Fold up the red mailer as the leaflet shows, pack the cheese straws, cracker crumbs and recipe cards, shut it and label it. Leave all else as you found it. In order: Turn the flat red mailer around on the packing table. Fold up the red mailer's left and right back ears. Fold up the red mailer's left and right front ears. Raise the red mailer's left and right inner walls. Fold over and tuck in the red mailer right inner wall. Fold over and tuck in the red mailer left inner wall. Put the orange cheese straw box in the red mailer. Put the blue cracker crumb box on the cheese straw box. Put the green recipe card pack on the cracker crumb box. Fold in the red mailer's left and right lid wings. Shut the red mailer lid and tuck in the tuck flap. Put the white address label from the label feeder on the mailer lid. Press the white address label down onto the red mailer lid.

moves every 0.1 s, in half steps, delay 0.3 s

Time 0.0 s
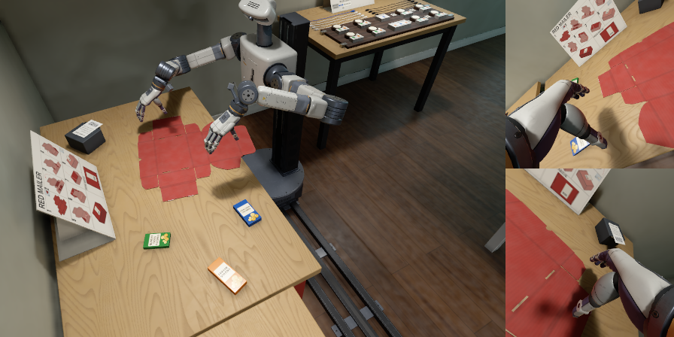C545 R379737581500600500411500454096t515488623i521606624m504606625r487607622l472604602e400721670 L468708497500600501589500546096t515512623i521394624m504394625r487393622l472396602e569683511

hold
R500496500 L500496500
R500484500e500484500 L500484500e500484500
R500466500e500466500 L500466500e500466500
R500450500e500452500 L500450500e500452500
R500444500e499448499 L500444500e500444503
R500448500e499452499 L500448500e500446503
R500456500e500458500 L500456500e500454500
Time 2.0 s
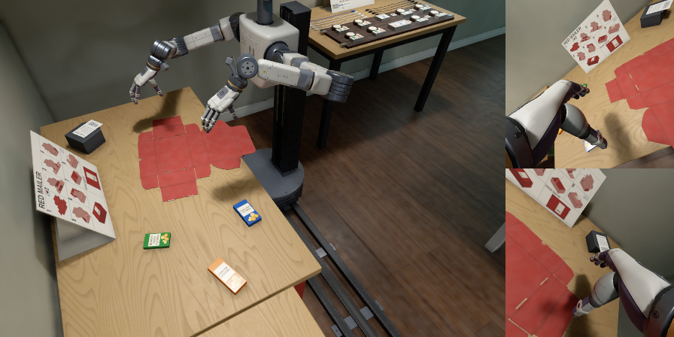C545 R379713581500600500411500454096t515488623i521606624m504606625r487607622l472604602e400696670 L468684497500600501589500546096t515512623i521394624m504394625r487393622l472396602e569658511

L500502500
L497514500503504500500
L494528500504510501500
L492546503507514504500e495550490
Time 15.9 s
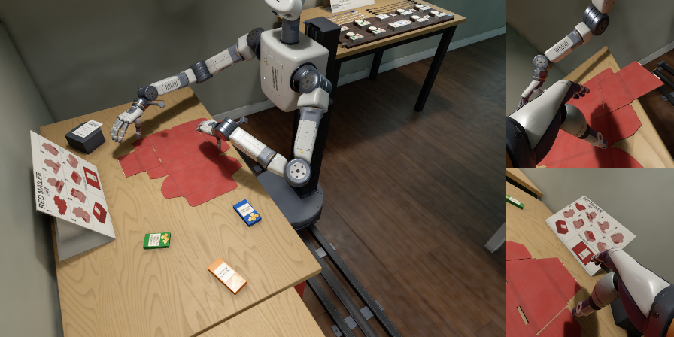C545 R357740542476587457457451424096t515488623i521606624m504606625r487607622l472604602e431717645 L453743547482595524555530422096t515512623i521394624m504394625r487393622l472396602e538725471

R492532498 L503526504
R498518499 L500514500
R500508500
hold
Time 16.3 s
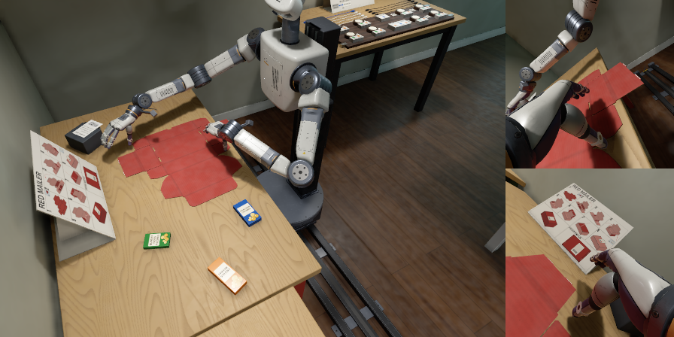C545 R348745538472586457452449429096t515488623i521606624m504606625r487607622l472604602e431717633 L458749550485596524552529420096t515512623i521394624m504394625r487393622l472396602e541727472

hold
hold
hold
hold
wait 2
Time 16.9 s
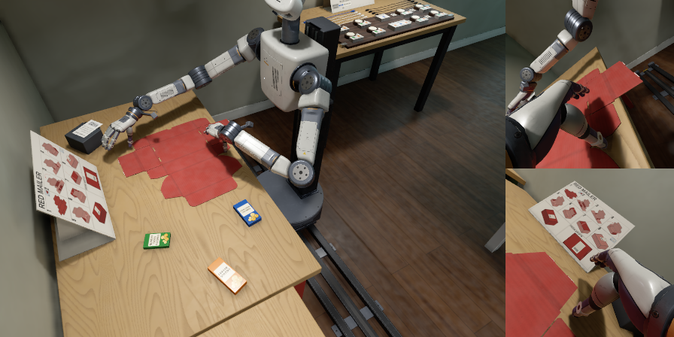C545 R348747538472586457452449429096t515488623i521606624m504606625r487607622l472604602e431718633 L458750550485596524552529420096t515512623i521394624m504394625r487393622l472396602e541727472

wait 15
R504510497 L504512502
R508520493500498500500 L505520503
R508522493500496500500 L502522501
R507514495 L490514497
R511508497502496501500e498498504 L480508494
R514504494503494499500 L474504493t499500500
R514504494501494498500 L471502491502500501500
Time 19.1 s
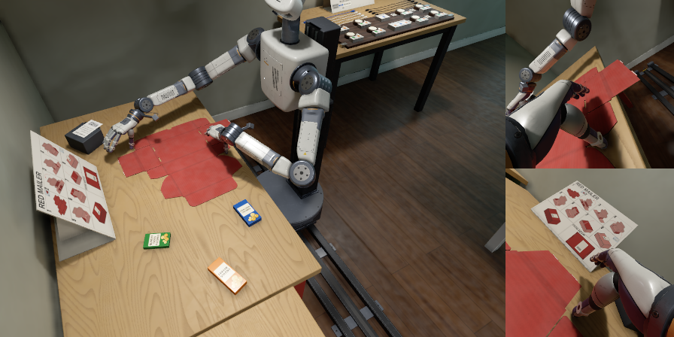C545 R349750537472586457453449428096t515488623i521606624m504606625r487607622l472604602e432719632 L458753551485596524552529420096t515512623i521394624m504394625r487393622l472396602e543728473

R513504496501494498500t501499500 L472502490t498499500
R511504510503496499500 L481502484t497499500
R509504527504496497500 L491502475t496498500
R510504546505494496500t502497499 L492504460
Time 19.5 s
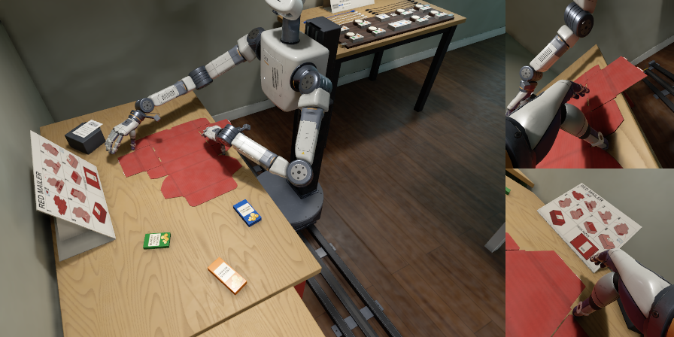C545 R352751536474586457455449426096t514489623i521606624m504606625r487607622l472604602e432719632 L454754550485596524552529420096t517513623i521394624m504394625r487393622l472396602e540728474

R517506558506490497500 L487504448501500503500t495499500
R527506570509490496500 L477504432501490503500t494500500
R537508580511490492500t503495498 L467504420501480503500
R548508581513488493500 L461504414501476503500t494501499
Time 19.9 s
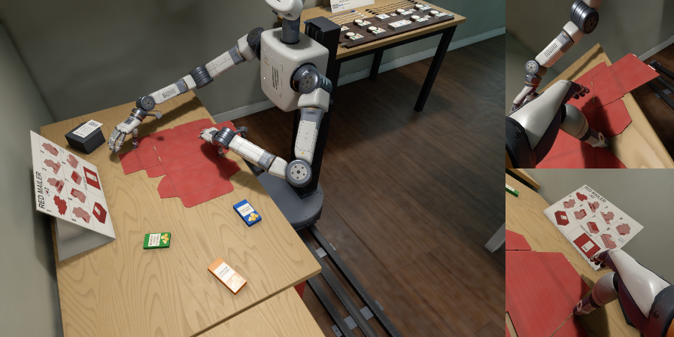C545 R354751541477588458458452423096t514490624i521606624m504606625r487607622l472604602e432719638 L451754545485596525552529420096t518511623i521394624m504394625r487393622l472396602e539727473

R557508577513488493500 L457504419503476504500t495500499
R565508570509488496500t503496499e521492590 L452504423503476504500t495500499
R571506564505486496500t503498499 L448504426503476504500
R576506558504484497500t503500500 L446504431503476504500t496499500
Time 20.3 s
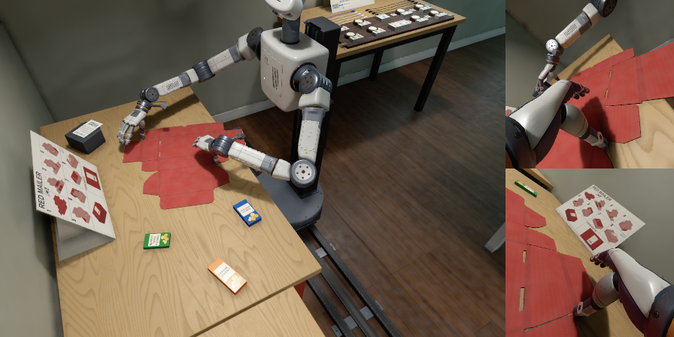C545 R361752556483591463462459417096t514489623i521606624m504606625r487607622l472604602e434720653 L446754531481595523560530426096t515512623i521394624m504394625r487393622l472396602e543725470

R581506551504482497500t503501500 L443504436503476504500e482494500
R586506542504480497500t502501500 L442504443503478504500t496498500
R590506535504480497500t502501500 L440504446501480503500t496497500
R593504526504478497500t501502500 L439504453500482504500t497497500
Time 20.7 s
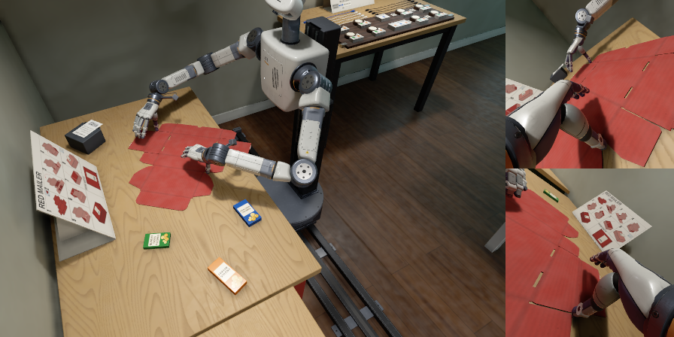C545 R375753570488593466469464412096t517488622i521606624m504606625r487607622l472604602e439718671 L436753517476595521572532438096t514513622i521394624m504394625r487393622l472396602e542724470

R594504519504478497500t500502500 L439504457502482505500t497496500
R595504513504476497500t499501500 L438504463502482505500
R596504507504476497500t498500500 L438504468502484505500t498496501
R595504500503474499500t501500500 L438504472502486505500t499496501
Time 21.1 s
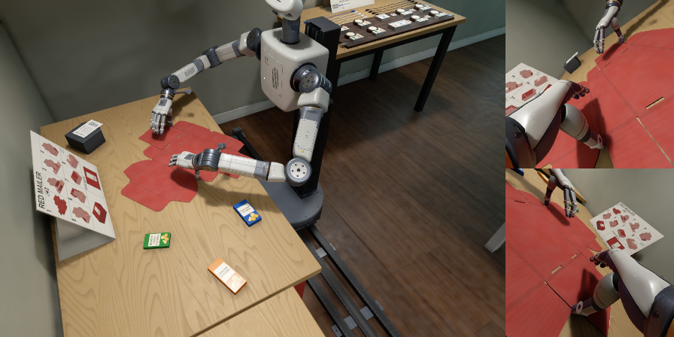C545 R394753577493594468481467407096t518491623i521606624m504606625r487607622l472604602e445715683 L424753506472594519579533449096t512512622i521394624m504394625r487393622l472396602e536723471

R592502496503474499500t499500500e509488518 L440504476501488503500
R583502491503476499500t502500501 L447504484501490503500t499497500
R571502489503480499500t504498500 L454504489500492504500t500499500
R553502489501484498500t503499500 L465504493500494504500t501500500
